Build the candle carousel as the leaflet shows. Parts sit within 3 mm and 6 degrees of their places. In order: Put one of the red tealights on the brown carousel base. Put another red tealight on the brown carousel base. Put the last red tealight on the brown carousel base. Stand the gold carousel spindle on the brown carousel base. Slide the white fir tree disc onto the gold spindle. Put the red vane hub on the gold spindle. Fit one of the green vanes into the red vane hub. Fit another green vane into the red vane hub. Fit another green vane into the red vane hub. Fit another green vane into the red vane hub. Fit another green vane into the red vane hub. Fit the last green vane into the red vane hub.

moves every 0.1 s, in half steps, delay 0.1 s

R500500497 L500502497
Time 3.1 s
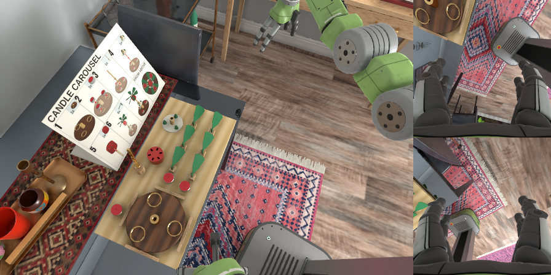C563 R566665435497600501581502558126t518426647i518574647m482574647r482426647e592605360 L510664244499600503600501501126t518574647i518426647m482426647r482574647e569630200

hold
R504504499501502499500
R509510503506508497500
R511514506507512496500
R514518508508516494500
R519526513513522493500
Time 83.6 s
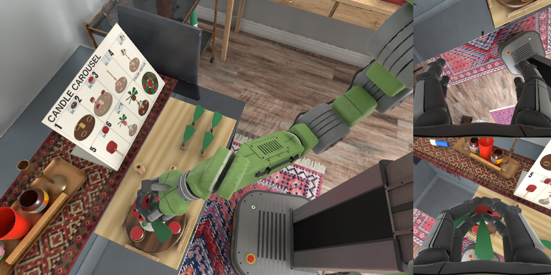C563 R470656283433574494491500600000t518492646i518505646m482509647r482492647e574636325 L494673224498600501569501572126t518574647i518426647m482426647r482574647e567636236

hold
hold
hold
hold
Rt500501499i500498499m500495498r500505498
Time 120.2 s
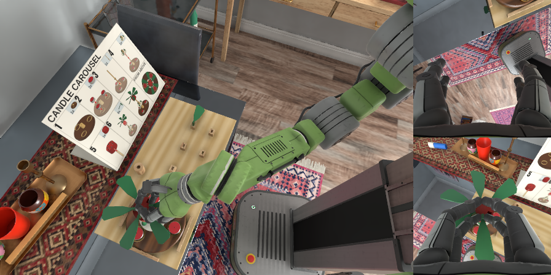C563 R470656283432573494492500600000t518494646i518506646m482509646r482492646e576629326 L494673224498600501569501572126t518574647i518426647m482426647r482574647e568635236

hold
Rt500502499i500497499
Rt500499499i500500499m500498499r500502499
Rt500495500i500505500m500501500r500498500
Rt500492501i500508501m500504501r500495501
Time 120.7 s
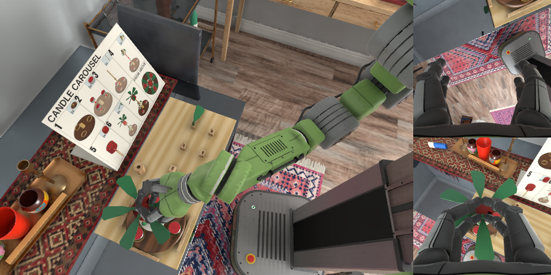C563 R470656283432573494492500600000t518492646i518508646m482510646r482491646e576629326 L494673224498600501569501572126t518574647i518426647m482426647r482574647e568635236

Rr500495500
Rr500496500
Rt500499500r500498500
Rm500501500
hold
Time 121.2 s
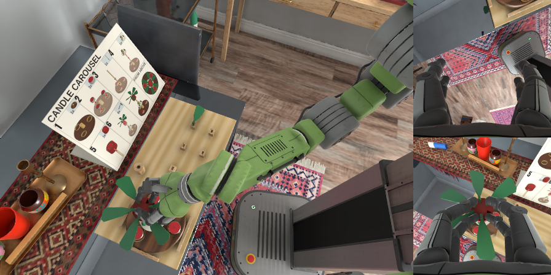C563 R470656283432573494492500600013t518485647i518514647m482513647r482486647e576629326 L494673224498600501569501572126t518574647i518426647m482426647r482574647e568635236

Rt500501500i500499500
hold
hold
R501484501
R501464501
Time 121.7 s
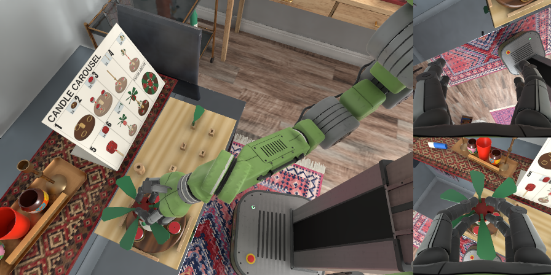C563 R470655283432573494491500600011t518486647i518513647m482514647r482486647e576629326 L494673224498600501569501572126t518574647i518426647m482426647r482574647e568635236

R501440501500496500500
R500426503500490500500
R496420507501486501500
R490428513501486501500
R485452519500488500500
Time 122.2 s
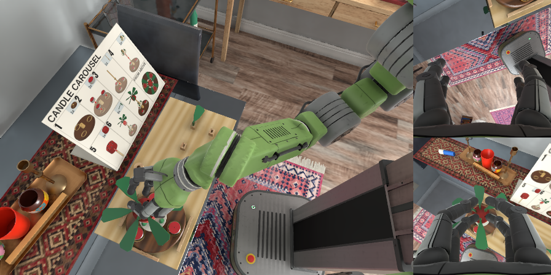C563 R469636284433573489483499598011t518486647i518513647m482514647r482486647e572623325 L494673224498600501569501572126t518574647i518426647m482426647r482574647e568635236

R479482524500488500500
R472514531500486500500
R467536540500484500500
R464552554499480501500
R465562567499478501500
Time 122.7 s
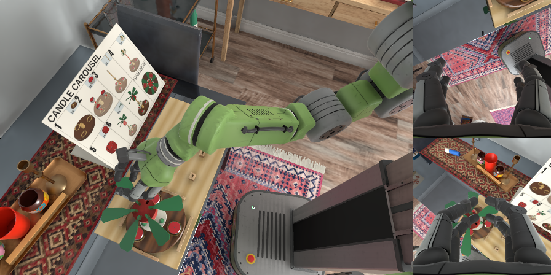C563 R460640294435573479468500595011t518486647i518513647m482514647r482486647e569624329 L494673224498600501569501572126t518574647i518426647m482426647r482574647e568635236

R474566575499476501500
R482566578500476503500
R492564579500476503500
R499562581500476500500
R509562582500476500500
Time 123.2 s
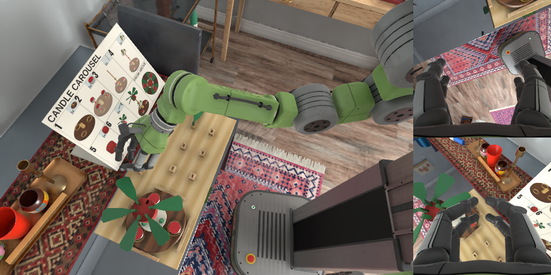C563 R456657314441573464448500585011t518486647i518513647m482514647r482486647e568630337 L494673224498600501569501572126t518574647i518426647m482426647r482574647e568635237

R518560582500476503500
R526558582500476503500
R535558582500476500500
R540554579500476500500
R546552576500476500500
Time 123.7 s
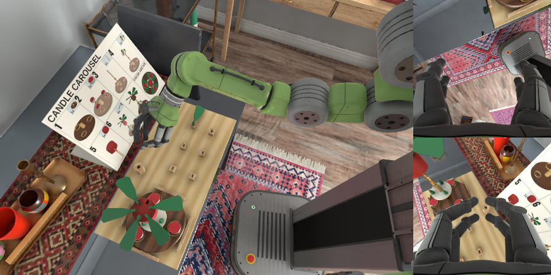C563 R463672336450571451430500571011t518486647i518513647m482514647r482486647e568634344 L494673224498600501569501572126t518574647i518426647m482426647r482574647e568635236

R550550574500476500500
R555550573500476500500
R560548570500476500500
R563546567500476500500
R564548566501476499500
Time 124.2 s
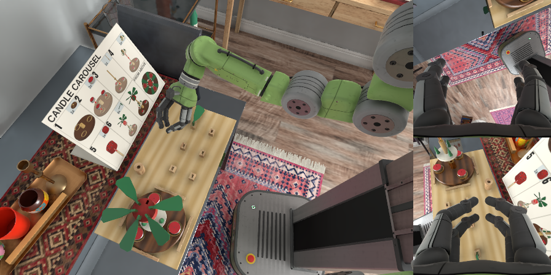C563 R479685355462571440416500554011t518486647i518513647m482514647r482486647e568636352 L494673225498600501569501572126t518574647i518426647m482426647r482574647e568635237

R563548564501476499500
R560552559500478500500
R553556549500482500500
R536556532501488499500
R519548515501492499500
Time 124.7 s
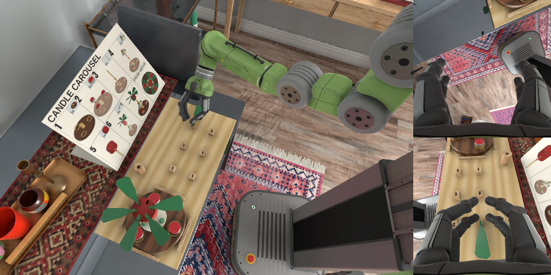C563 R494699369473570434407500538011t518486647i518513647m482514647r482486647e566638361 L494673225498600501569501572126t518574647i518426647m482426647r482574647e568635237

R507530504
hold
hold
hold
hold
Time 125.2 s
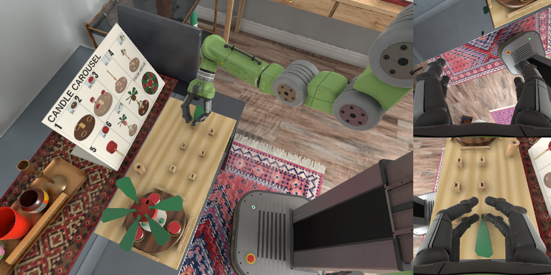C563 R494703370474571434407500536011t518486647i518513647m482514647r482486647e566639362 L494673225498600501569501572126t518574647i518426647m482426647r482574647e568635237

hold
R499502499
hold
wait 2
R501514499
R500526500
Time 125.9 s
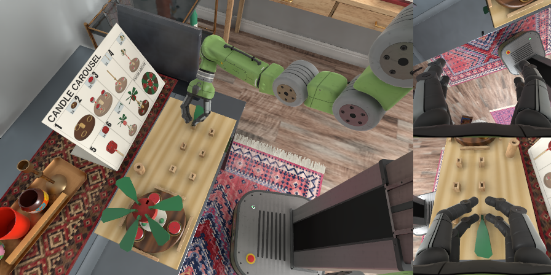C563 R494703370474571434407500536011t518486647i518513647m482514647r482486647e565639362 L494673225498600501569501572126t518574647i518426647m482426647r482574647e568635237

R500520500
hold
hold
hold
hold
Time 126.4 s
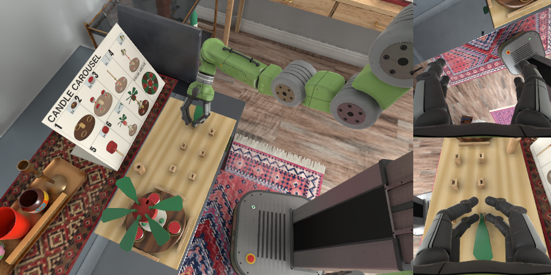C563 R494707370474571434407500536011t518486647i518513647m482514647r482486647e565640362 L494673225498600501569501572126t518574647i518426647m482426647r482574647e568635237

Rt500503500i500497500m500497500r500503500
Rt500505500i500494500m500494500r500505500
Rt500505500r500505500
Rt500505500i500494500m500494500r500505500
R501498499t500505500i500495500m500494500r500505500
R501486499t500503498i500494497m500493497r500506497
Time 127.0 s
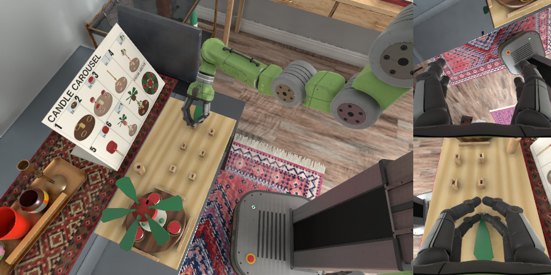C563 R494706370474571434407500536000t518493647i518507647m482509648r482490647e565639362 L494673225498600501569501572126t518574647i518426647m482426647r482574647e568635237

R501472499t500511494i500482490m500480489r500519490
R500458494t500506496i500490494m500488493r500512494
R498450484t500501499i500497498m500495497r500505497
R491442466r500505498
R485436446500500500500t500501499i500498499m500495498
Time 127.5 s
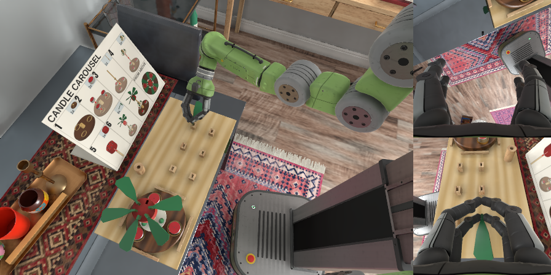C563 R493696368474571434407500536000t518493646i518506646m482508647r482491646e567636359 L494673225498600501569501572126t518574647i518426647m482426647r482574647e568635237

R481436431503500500500
R478442420i500497499
R476444415500498500500
R476446418501498499500
R476448418
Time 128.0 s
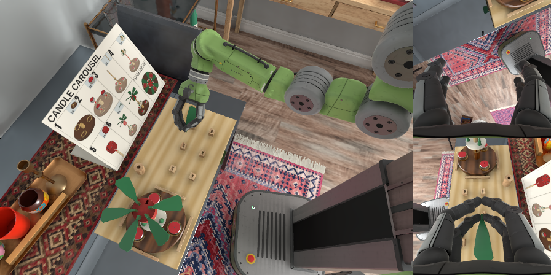C563 R487679348475573436407499536000t518492646i518506646m482508647r482491647e570631349 L494673224498600501569501572126t518574647i518426647m482426647r482574647e568635237

R476448418
R476446418500500500500e493494479
R476446418501498499500
R478446417
R476446418501500501500
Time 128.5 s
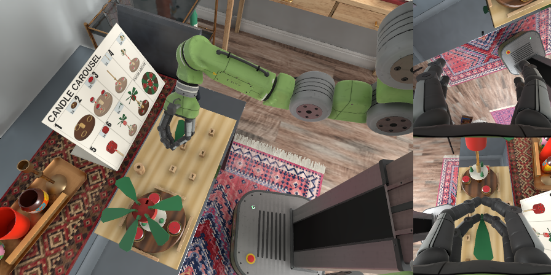C563 R480664325476574437406500535000t518492646i518506646m482508647r482491647e568628343 L494673224498600501569501572126t518574647i518426647m482426647r482574647e568635237

R476446418501500501500
R476446418
R478448417501500499500
R476450415
R476458418503498500500
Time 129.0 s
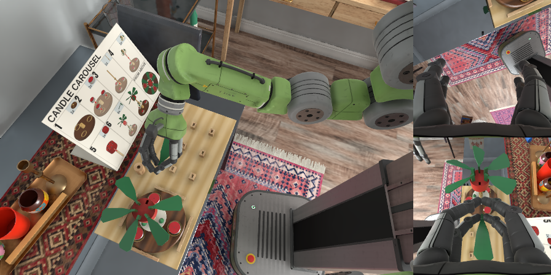C563 R473650303477576439406500535000t518492646i518506646m482508647r482491647e561622337 L494673224498600501569501572126t518574647i518426647m482426647r482574647e568635236

R479470421
R482488435
R488508452
R494526472
R498534487
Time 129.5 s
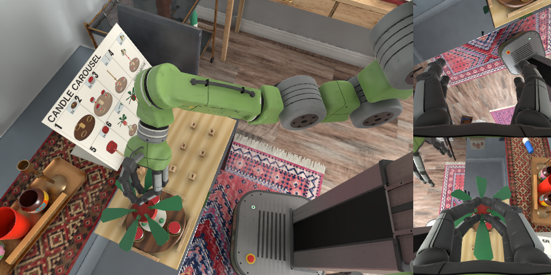C563 R468646285478577440406500534000t518492646i518506646m482508647r482491647e556620332 L494673224498600501569501572126t518574647i518426647m482426647r482574647e568635236

R501524496
R503510500
hold
R501502501
R501504501e499486499
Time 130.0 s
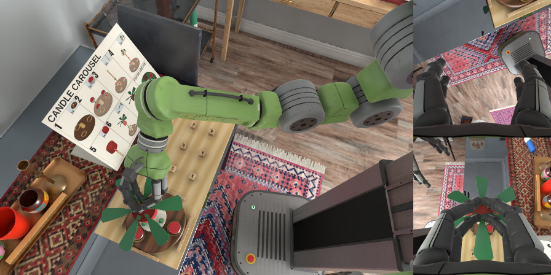C563 R467650284477576440406500534000t518492646i518506646m482508647r482491647e556622332 L494673224498600501569501572126t518574647i518426647m482426647r482574647e568635236

R500512503501500499500e497490500 Le499490499
R500520503503502497500
R501526501
R503526503
R504518507496504501500
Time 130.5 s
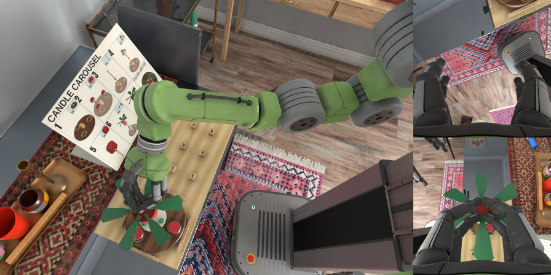C563 R467654284478577441406501535000t518492646i518506646m482508647r482491647e556622332 L494673224498600501569501572126t518574647i518426647m482426647r482574647e568634237

R506508508493510504500
R506502508492512506500
R507500507492510506500
R504500504494506503500
hold
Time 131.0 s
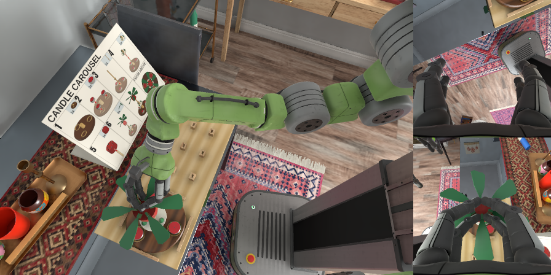C563 R468656286471573438409500543000t518492646i518506646m482508647r482491647e562626333 L494673224498600501569501572126t518574647i518426647m482426647r482574647e568634237

hold
hold
hold
hold
R506500503
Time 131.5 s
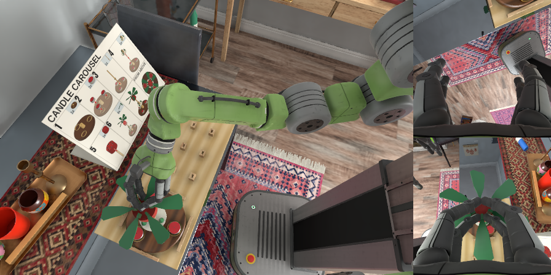C563 R468656286471573438410500543000t518492646i518506646m482508647r482491647e562625333 L494673224498600501569501572126t518574647i518426647m482426647r482574647e568634237

hold
hold
hold
R503502500
Rm500496498r500504498
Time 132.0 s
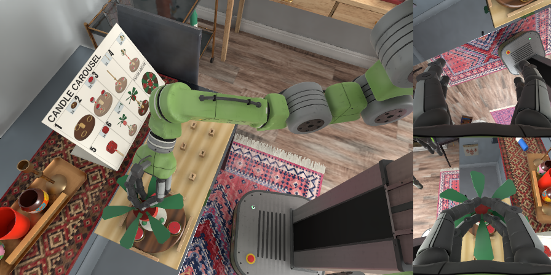C563 R468656286471573438410500543000t518492646i518506646m482508647r482491647e562626333 L494673224498600501569501572126t518574647i518426647m482426647r482574647e568634237

Rt500498500i500502500m500500499r500501499
Rt500495501i500506501m500504500r500497500
Rt500494501i500508501m500505500r500496500
Rt500496501r500496500
Ri500503500
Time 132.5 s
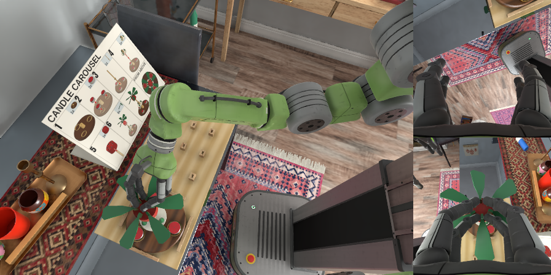C563 R468656286470573438410500543009t518487646i518512647m482512647r482488646e562626333 L494673224498600501569501572126t518574647i518426647m482426647r482574647e568634237

hold
hold
hold
R501486501
R503470503
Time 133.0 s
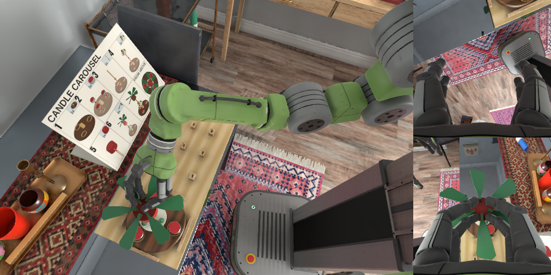C563 R468655286471573438410500543011t518486647i518513647m482514647r482486646e562625333 L494673224498600501569501572126t518574647i518426647m482426647r482574647e568634237

R507462513
R512468522
R510480518
hold
hold
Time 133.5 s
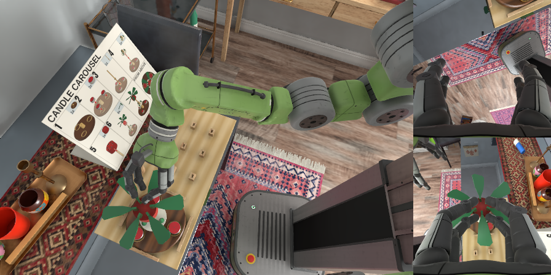C563 R470648289470573438410500543011t518486647i518513647m482514647r482486646e563623334 L494673224498600501569501572126t518574647i518426647m482426647r482574647e568634237

hold
hold
hold
R503502500
hold
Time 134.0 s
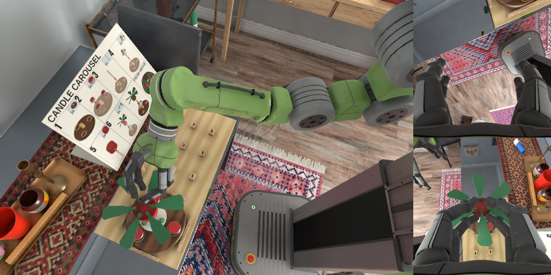C563 R469648289471573438410500543011t518486647i518513647m482514647r482486646e563623334 L494673224498600501569501572126t518574647i518426647m482426647r482574647e568634237

hold
hold
R503486511499506501500t500495500i500506500m500505500r500495500
R506468525496512501500t500489500i500511500m500511500r500489500
R509452540493518504500t500485500i500516500m500516500r500485500
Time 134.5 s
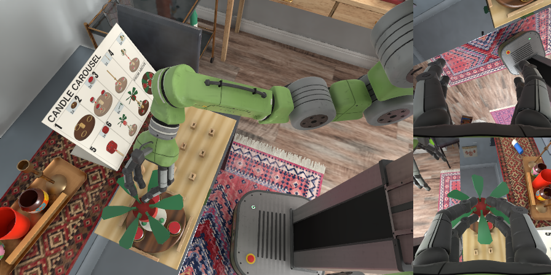C563 R470645292467572438412500547021t518481647i518518647m482518647r482482646e564622335 L494673224498600501569501572126t518574647i518426647m482426647r482574647e568634237

R512444545492522506500t500486500i500515500m500515500r500485500
R512444545492522506500
R512450542492520506500r500495500
R509468534493516504500
R505486524497512503500
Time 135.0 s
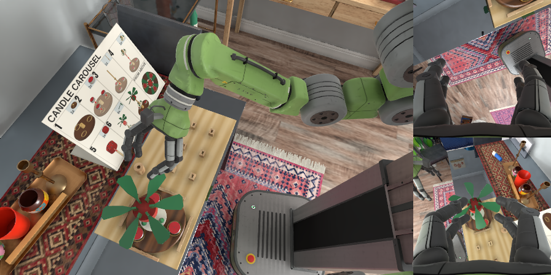C563 R472631303452565441422500563050t518467647i518533647m482533647r482467646e572624338 L494673224498600501569501572126t518574647i518426647m482426647r482574647e568634237

R503496511499506501500
hold
hold
hold
hold
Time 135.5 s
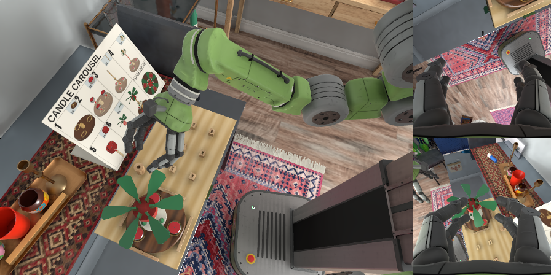C563 R472630304450564442424500565050t518467647i518533647m482533647r482467646e573624338 L494673224498600501569501572126t518574647i518426647m482426647r482574647e568634237

hold
hold
hold
hold
